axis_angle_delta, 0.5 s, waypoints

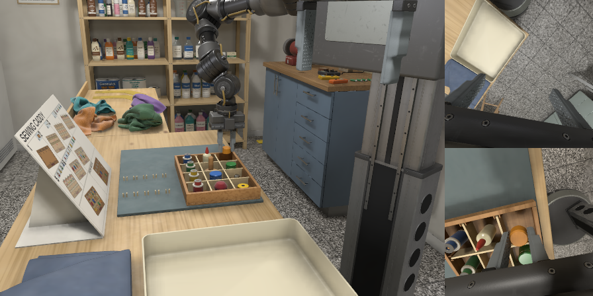R 191 -428 76, 0 0 -100, -91 41 0, 29. L 538 245 446, 0 0 -100, 0 100 0, 110. Base. Camera 928 524 505, -57 -75 -34, -80 60 1

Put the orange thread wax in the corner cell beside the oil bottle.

right position: 0.0 0.0 -0.6; rotation: 0.61 -0.76 0.23 0.2; gripper: 0.0
left position: 0.0 0.0 0.0
base: 0.0 0.0 0.0
